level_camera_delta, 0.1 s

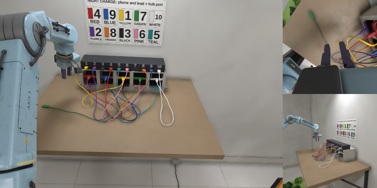R -324 442 770, -18 98 9, 43 0 90, 23. Camera 609, 3 56 83, 100 -5 0

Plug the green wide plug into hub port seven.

R460527488497485495500
